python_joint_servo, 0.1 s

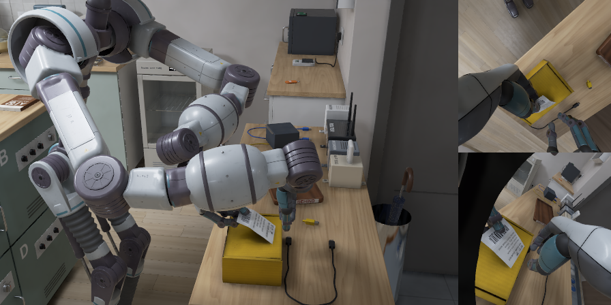R joints 70 38 -44 76 93 -92 -76, 738 -235 135, 0 0 -100, -22 97 0, 24, tips 22 35 153, 30 80 155, 6 80 154. L joints 89 -5 -95 92 44 -97 -81, 618 -256 143, 91 9 -41, 41 -4 91, 0, tips 21 -48 153, 29 -64 154, 6 -65 153. Torso joints 515. Base. Camera 931 -1297 820, -29 86 -42, 95 31 0
right.servo_j([1.218, 0.662, -0.773, 1.321, 1.624, -1.603, -1.333])
right.gripper.move(0.024)
right.move_thumb(0.022, 0.035, 0.153)
right.move_index(0.030, 0.080, 0.155)
right.move_middle(0.006, 0.080, 0.154)
left.servo_j([1.559, -0.080, -1.660, 1.604, 0.766, -1.693, -1.406])
left.gripper.move(0.000)
left.move_thumb(0.021, -0.048, 0.153)
left.move_index(0.029, -0.064, 0.154)
left.move_middle(0.006, -0.065, 0.153)
torso.move(0.515)
base.move(0.000, 0.000, 0.000)

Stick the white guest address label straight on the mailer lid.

right.servo_j([1.217, 0.662, -0.773, 1.320, 1.624, -1.603, -1.334])
right.move_thumb(0.021, 0.035, 0.153)
right.move_middle(0.005, 0.080, 0.154)
left.servo_j([1.558, -0.078, -1.663, 1.605, 0.766, -1.689, -1.411])
left.move_thumb(0.022, -0.056, 0.150)
left.move_index(0.029, -0.058, 0.151)
left.move_middle(0.006, -0.063, 0.153)
